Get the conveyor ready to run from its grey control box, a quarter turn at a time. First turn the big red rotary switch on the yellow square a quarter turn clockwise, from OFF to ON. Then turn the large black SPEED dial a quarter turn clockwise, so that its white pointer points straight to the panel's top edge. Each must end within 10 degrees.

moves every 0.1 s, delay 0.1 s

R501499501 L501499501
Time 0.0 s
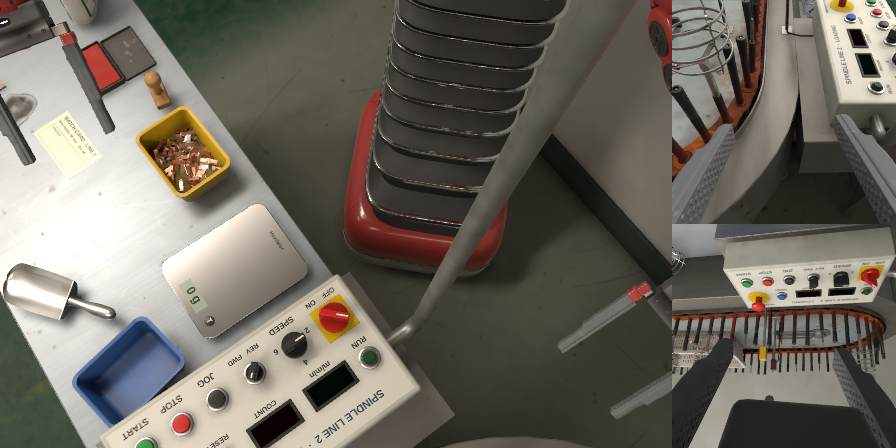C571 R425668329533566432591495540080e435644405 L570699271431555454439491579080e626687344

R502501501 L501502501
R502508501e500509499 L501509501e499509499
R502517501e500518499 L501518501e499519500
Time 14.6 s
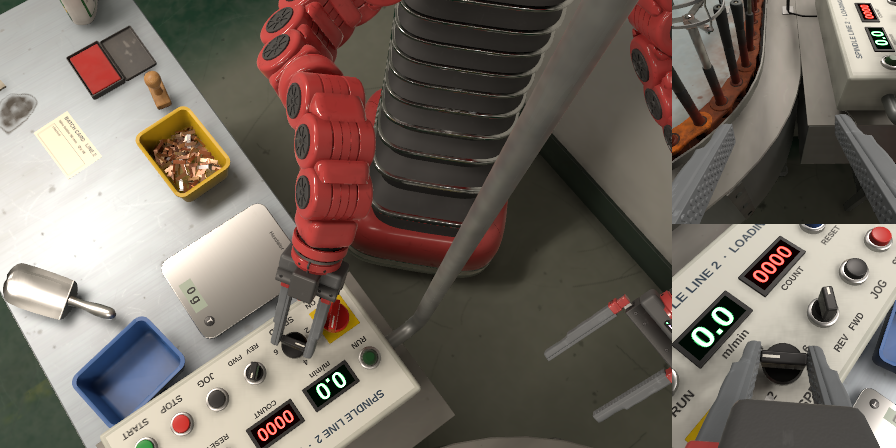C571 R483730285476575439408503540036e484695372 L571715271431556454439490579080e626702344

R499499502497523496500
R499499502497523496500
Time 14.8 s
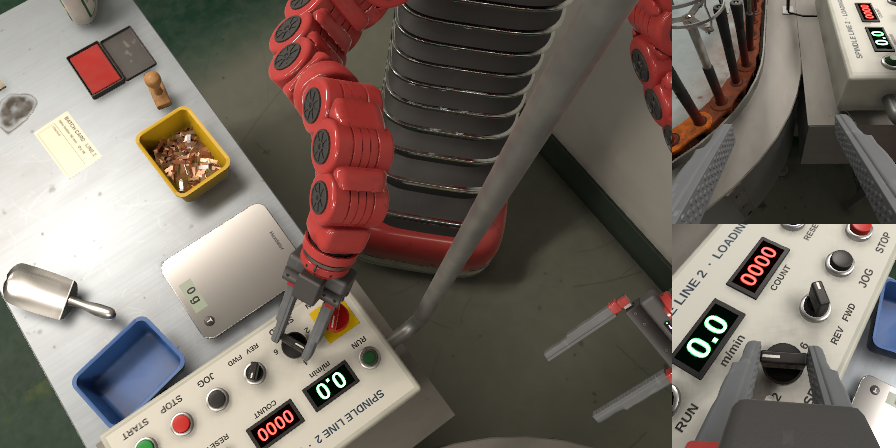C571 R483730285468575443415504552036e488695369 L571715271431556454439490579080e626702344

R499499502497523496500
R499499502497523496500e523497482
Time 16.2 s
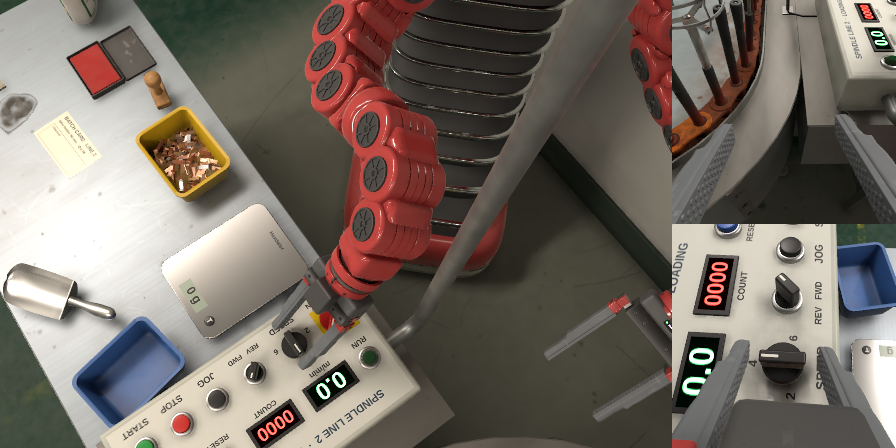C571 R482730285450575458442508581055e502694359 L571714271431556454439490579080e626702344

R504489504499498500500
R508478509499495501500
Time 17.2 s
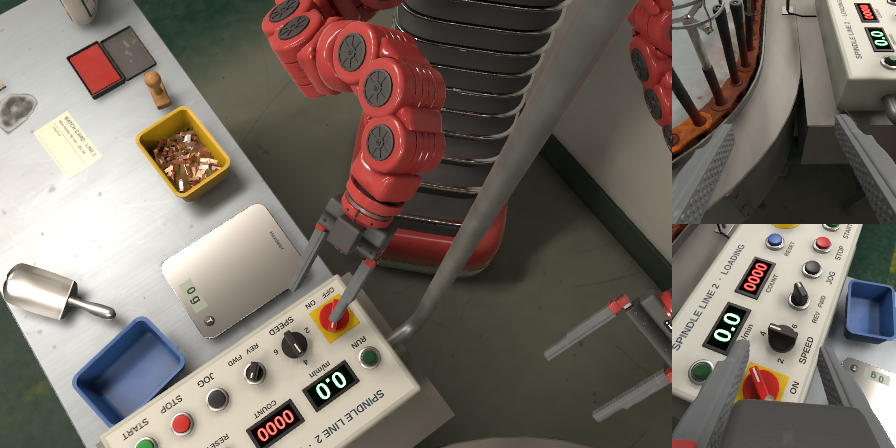C571 R491712297459571442419501559055e489683369 L571715271431556454439490579080e626702344

hold
R500499501500500500500
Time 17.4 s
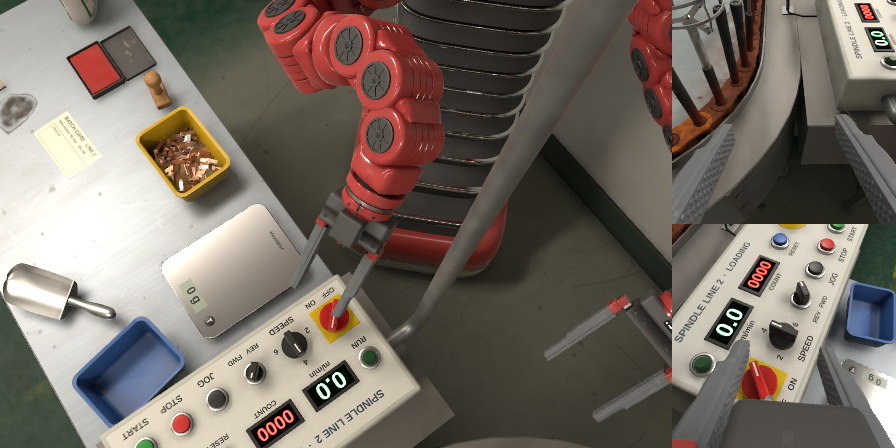C571 R491712297460571442417500557055e488682370 L571715271431556454439490579080e626702344

hold
hold
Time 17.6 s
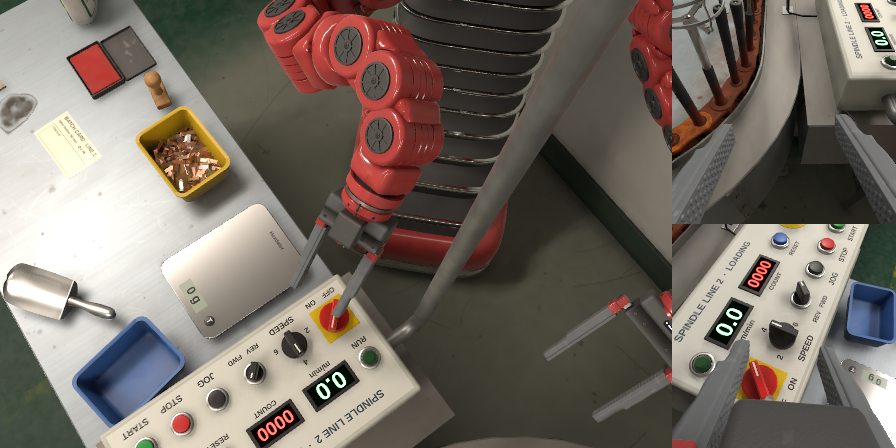C571 R491712297460571442418500557055e488682370 L571715271431556454439490579080e626702344

hold
hold
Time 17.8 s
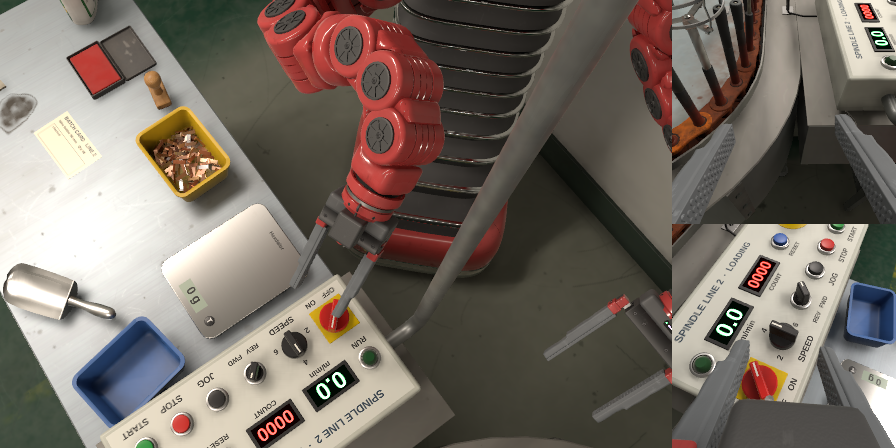C571 R491712297460571442418500557055e488682370 L571715271431556454439490579080e626702344

hold
hold
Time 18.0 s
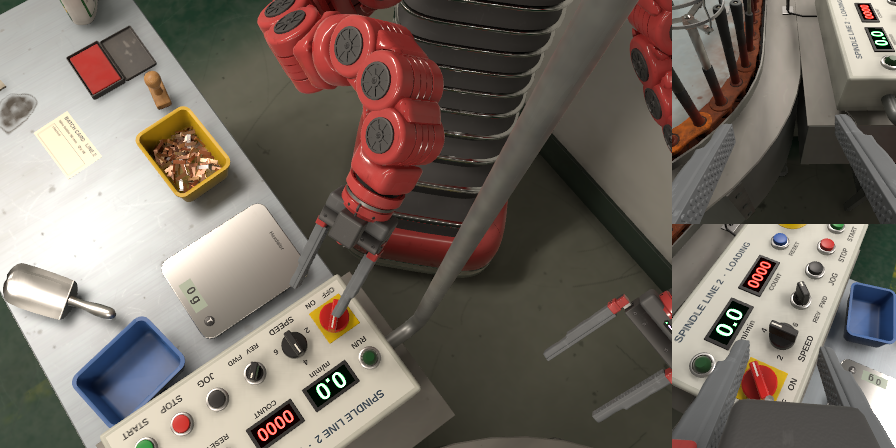C571 R491712297460571442418500557055e488682370 L571715271431556454439490579080e626702344

hold
hold
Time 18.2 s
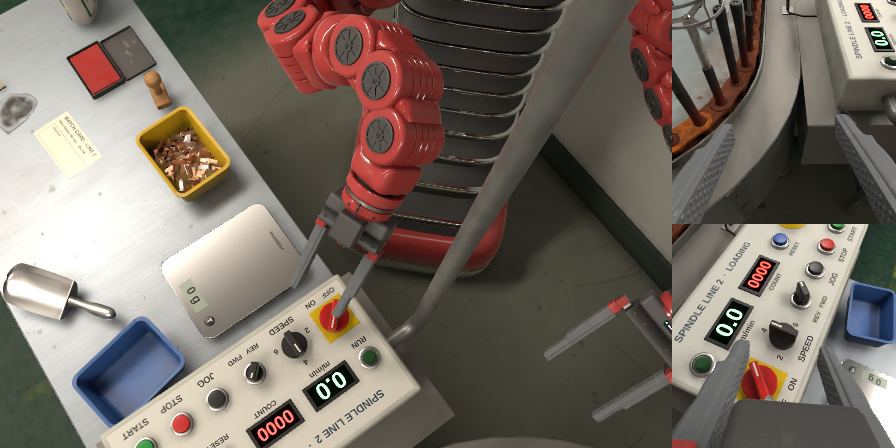C571 R491712297460571442418500557055e488682370 L571715271431556454439490579080e626702344

done
